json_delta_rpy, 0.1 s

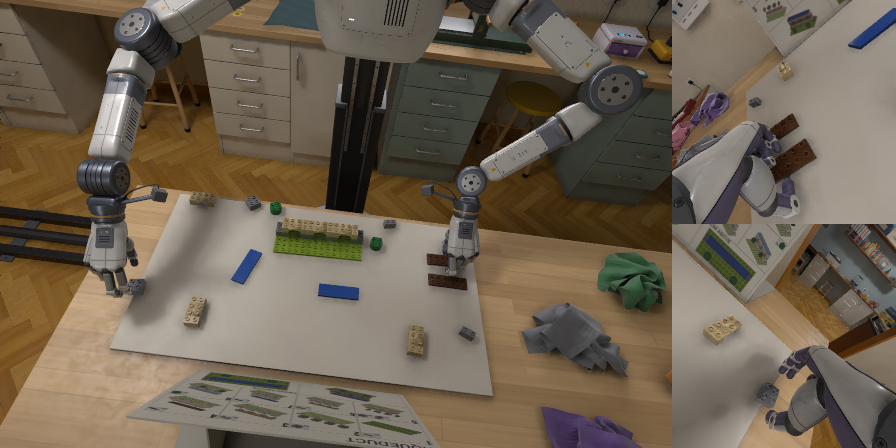R 618 -465 65, -1 0 -100, 99 14 -1, 56, tips 15 11 124, 24 82 126, 6 82 125, -10 40 66, -22 39 59. L 436 260 5, 0 0 -100, -100 -3 0, 26, tips 16 -19 106, 16 -75 108, 6 -43 74, -10 -40 66, -22 -39 60. Base. Camera 1040 -44 851, -63 1 -78, -9 99 9

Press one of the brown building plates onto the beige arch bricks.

{"right": {"position": {"x": -0.1, "y": 0.3, "z": 0.0}, "grip": 0.59}, "left": {"grip": 0.28}}
